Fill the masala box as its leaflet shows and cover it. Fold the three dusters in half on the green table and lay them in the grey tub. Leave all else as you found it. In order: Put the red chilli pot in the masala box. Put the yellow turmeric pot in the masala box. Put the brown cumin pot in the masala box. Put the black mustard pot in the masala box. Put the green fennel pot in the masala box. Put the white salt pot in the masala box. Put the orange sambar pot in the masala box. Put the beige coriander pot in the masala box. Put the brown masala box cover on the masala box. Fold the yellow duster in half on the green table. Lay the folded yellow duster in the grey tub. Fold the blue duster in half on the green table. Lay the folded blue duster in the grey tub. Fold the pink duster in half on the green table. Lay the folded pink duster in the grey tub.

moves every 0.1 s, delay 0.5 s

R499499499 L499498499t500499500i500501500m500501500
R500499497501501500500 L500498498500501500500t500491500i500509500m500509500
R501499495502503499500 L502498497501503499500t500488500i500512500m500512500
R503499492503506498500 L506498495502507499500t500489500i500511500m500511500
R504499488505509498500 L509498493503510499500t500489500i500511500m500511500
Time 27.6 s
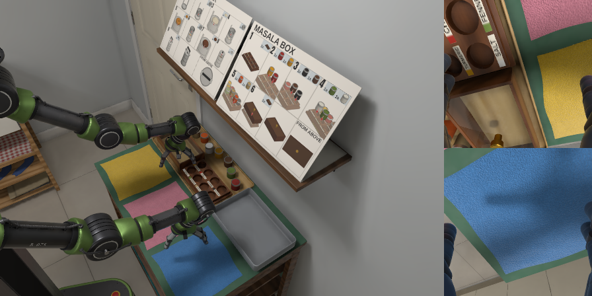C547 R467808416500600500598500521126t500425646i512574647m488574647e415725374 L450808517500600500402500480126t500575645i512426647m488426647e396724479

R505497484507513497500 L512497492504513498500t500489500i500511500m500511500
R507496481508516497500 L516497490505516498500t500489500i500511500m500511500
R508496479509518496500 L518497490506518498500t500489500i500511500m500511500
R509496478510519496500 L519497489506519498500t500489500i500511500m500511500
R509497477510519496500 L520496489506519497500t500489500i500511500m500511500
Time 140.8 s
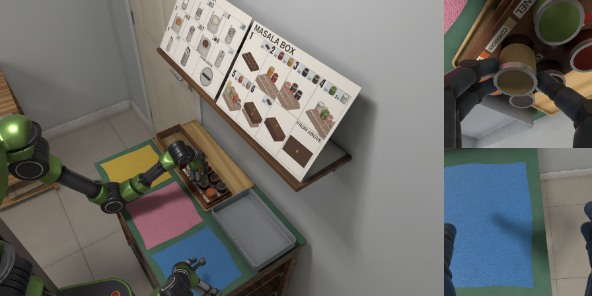C547 R486803381548582532555500417126t500425646i512574647m488574647e401810343 L480815499526596490537500593034t500525645i512473646m488474646e388803464

hold
L499499500
L499499501
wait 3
L499500500
L498502499
L498504499
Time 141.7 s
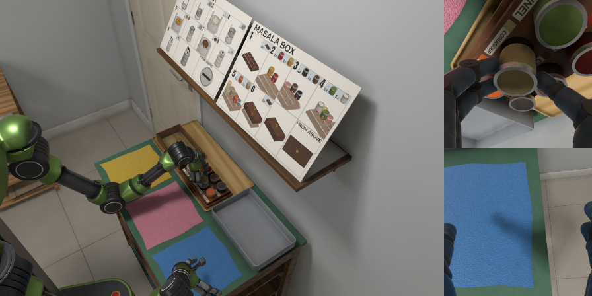C547 R486803381548582532555500417126t500425646i512574647m488574647e401810343 L480816499526596490537500593034t500525645i512473646m488474646e387804464

L498506499
L499506500
L499507500
L499507500
L499507499
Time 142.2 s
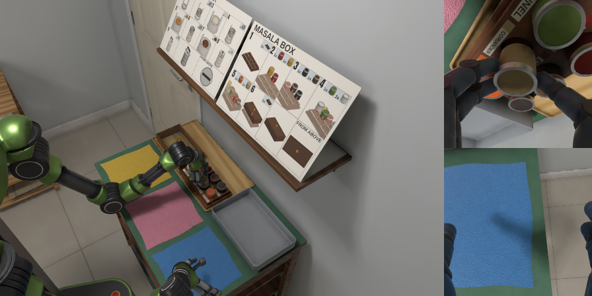C547 R486803381548582532555500417126t500425646i512574647m488574647e401810343 L480817499526596490537500593034t500525645i512473646m488474646e387804464

L499507499500500499500
L499507499
L499507500
L499506500
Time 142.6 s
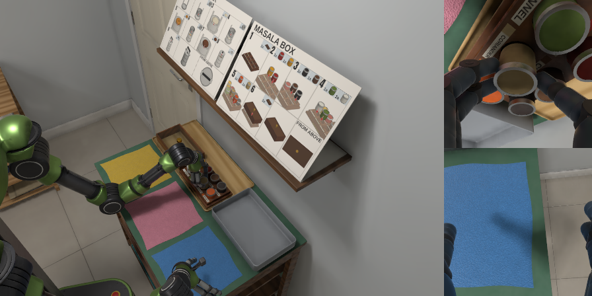C547 R486803381548582532555500417126t500425646i512574647m488574647e401810343 L480819499526596490537500593034t500525645i512473646m488474646e386804464

L499506500
L499504500
hold
L499499500
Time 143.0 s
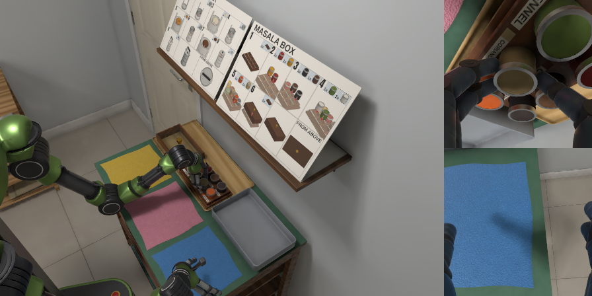C547 R486803381548582532555500417126t500425646i512574647m488574647e401810343 L480821499526596489537500593034t500525645i512473646m488474646e385805463

hold
hold
hold
hold
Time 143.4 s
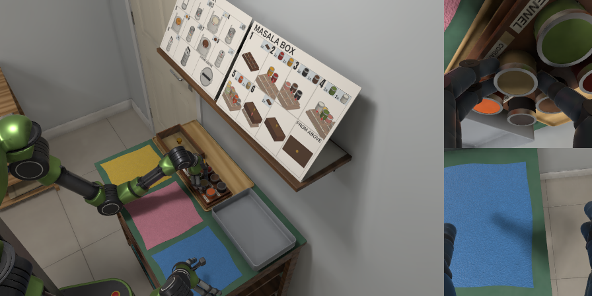C547 R486803381548582532555500417126t500425646i512574647m488574647e401810343 L480823499527596490537500593034t500525645i512474646m488475646e384806463

hold
Lt500493498i500507498m500507498
Lt500498500i500502500m500502500
Lt500501500i500499500m500499500
